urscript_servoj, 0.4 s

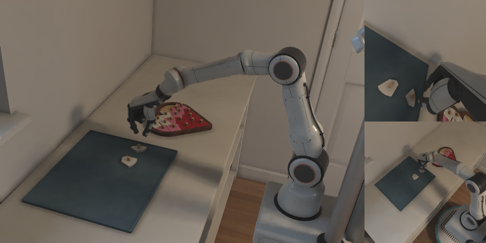R joints 10 17 100 -3 30 -14, 713 -82 868, 0 0 -100, 99 -12 0, 6, tips 21 47 176, 23 87 178, 8 62 105, -14 57 94, -30 56 84. Torso joints 364. Base. Camera 158 1271 1775, 24 -83 -50, -95 -31 7
servoj([0.1689, 0.2952, 1.7496, -0.0544, 0.5198, -0.2436])
rq_move(244)
set_thumb([0.021, 0.047, 0.176])
set_index([0.023, 0.087, 0.178])
set_middle([0.008, 0.062, 0.105])
set_ring([-0.014, 0.057, 0.094])
set_little([-0.030, 0.056, 0.084])
set_torso([0.364])
set_base([0.000, 0.000, 0.0000])

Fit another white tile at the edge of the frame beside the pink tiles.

servoj([0.1399, 0.2992, 1.7720, -0.1350, 0.4890, -0.1056])
rq_move(243)
set_index([0.022, 0.087, 0.178])
